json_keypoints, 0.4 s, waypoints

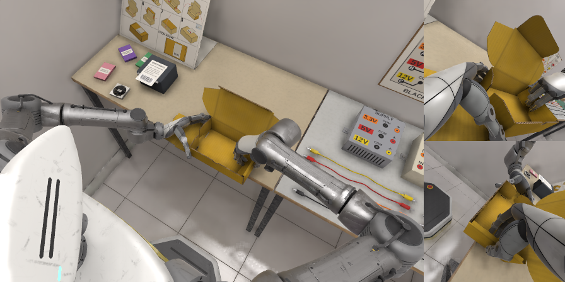R 529 -75 843, 2 -17 -99, -9 98 -17, 26, tips 15 28 134, 26 71 136, 7 70 135, -11 44 69. L 526 110 835, 3 -96 -29, -100 -4 1, 104, tips 6 30 123, 25 -134 120, 7 -131 122, -11 -129 121. Base. Camera 122 -209 1751, 40 28 -88, 55 -84 -2
{"right": {"points": [527.0, -54.9, 960.8, 531.1, -97.7, 846.4, 526.8, -52.7, 838.6], "thumb": [14.9, 28.3, 134.3], "index": [25.7, 71.0, 135.5], "middle": [6.9, 69.9, 135.4], "ring": [-11.0, 43.9, 69.5]}, "left": {"points": [522.3, 225.1, 870.5, 464.6, 108.1, 835.6, 588.2, 112.8, 834.9], "thumb": [6.4, 30.2, 122.9], "index": [24.8, -134.0, 119.5], "middle": [6.7, -131.0, 121.6], "ring": [-11.3, -128.9, 121.3]}, "base": [0.0, 0.0, 0.000]}

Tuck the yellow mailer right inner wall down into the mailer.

{"right": {"points": [528.6, -59.4, 961.3, 531.5, -89.5, 844.7, 529.7, -69.9, 841.3], "thumb": [20.5, 71.1, 115.6], "index": [23.1, 51.8, 128.7], "middle": [5.7, 51.5, 126.8], "ring": [-11.0, 43.9, 64.2]}, "left": {"points": [521.8, 224.7, 870.5, 464.5, 107.5, 835.6, 588.1, 112.6, 834.9], "thumb": [6.4, 26.4, 124.8], "index": [24.8, -132.7, 119.9], "middle": [6.7, -129.8, 121.6], "ring": [-11.4, -129.5, 120.8]}, "base": [0.0, -0.3, 0.000]}
